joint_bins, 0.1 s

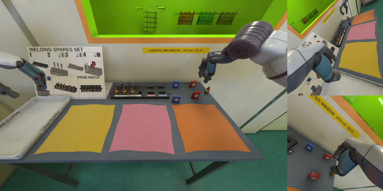R joints 119 67 -69 117 56 -81 50, 765 -350 125, 10 -12 -99, 99 -6 11, 31, tips 21 32 153, 30 84 154, 6 83 154. L joints 116 94 -59 117 115 -73 -24, 567 447 182, 0 0 -100, -66 75 0, 50, tips 21 -23 153, 30 -93 155, 5 -93 154. Torso joints 244. Base. Head 0 40. Camera 274 0 400, 76 0 -64, 0 -100 0

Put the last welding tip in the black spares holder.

124 132 128 126 128 134 125 67 128 128 128 128 128 128 128 128 128 128 128 128 128 128 128 128 107 128 128 128 128 128 128 128 128 128 128 128 128 128 128 128
